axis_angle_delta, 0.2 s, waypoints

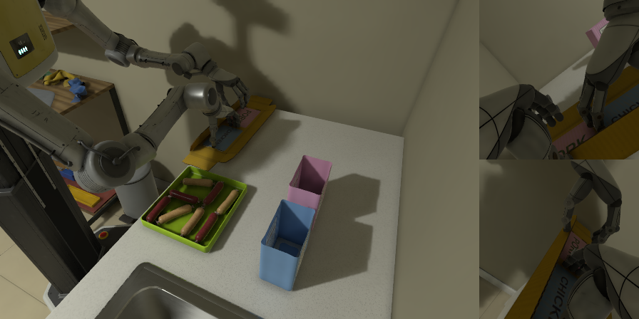R 573 103 9, 4 -2 -100, 54 84 0, 104, tips 8 -20 127, 22 122 128, 4 123 127, -11 123 126. L 624 221 61, 27 -16 -95, -81 49 -32, 53, tips 14 -21 134, 25 -90 135, 7 -90 135, -11 -91 131. Base. Camera 576 -756 607, 5 77 -64, 100 -8 -1

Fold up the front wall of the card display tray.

right position: -0.2 -0.4 -2.2; rotation: -0.45 0.81 0.38 1.7; thumb: 0.0 2.2 0.5; index: 0.2 -1.1 0.4; middle: 0.2 -0.4 0.2
left position: 0.8 0.0 2.2; rotation: 0.47 0.88 0.00 6.0; gripper: 5.6; thumb: -0.1 0.9 0.0; index: 0.0 0.5 0.0; middle: 0.0 0.5 0.0; ring: 0.0 0.5 0.0
